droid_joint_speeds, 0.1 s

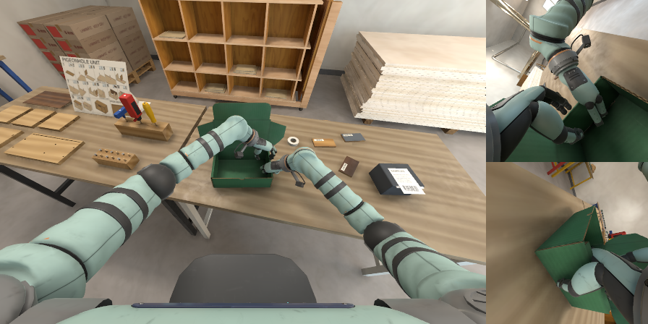R joints 29 28 -30 90 74 -68 -44, 504 -116 21, 40 -4 -92, 9 100 0, 4, tips 14 34 104, 18 49 104, 4 51 103. L joints 61 10 -45 58 93 -69 -31, 527 -90 93, 11 -9 -99, -4 100 -9, 38, tips 12 -14 105, 18 -65 106, 4 -65 106. Torso joints 335. Base. Head 0 49. Camera 93 -1 609, 62 0 -78, 0 -100 0

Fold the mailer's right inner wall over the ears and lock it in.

[0.01, 0.00, 0.00, -0.01, 0.00, 0.00, -0.01, 1.00, 0.000, 0.000, 0.000, 0.000, -0.019, -0.018, 0.000, 0.000, 0.000, -0.04, -0.05, 0.00, -0.10, -0.05, 0.09, -0.10, 0.53, 0.000, 0.000, 0.000, 0.000, 0.000, 0.000, 0.000, 0.000, 0.000, 0.000, 0.000, 0.000, 0.00, 0.00, 0.00]
